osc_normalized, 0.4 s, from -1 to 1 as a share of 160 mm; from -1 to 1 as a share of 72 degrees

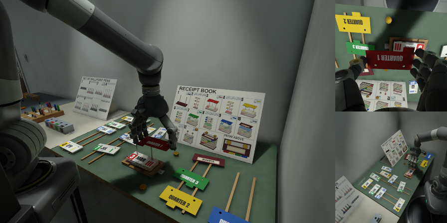R 249 -343 139, 1 -1 -100, 46 89 0, 120, tips 0 -75 176, 30 68 178, 0 68 178, -30 68 178. Base. Camera -286 -435 449, 93 7 -35, 7 -100 -3

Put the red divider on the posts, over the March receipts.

[0.171, 0.365, -0.047, -0.001, 0.006, -0.015, -0.39, 0.000, 0.000, 0.000, 0.000, 0.000, 0.000, 0.000, 0.000, 0.000, 0.000, 0.000, 0.000, 0.000, 0.000, 0.000]
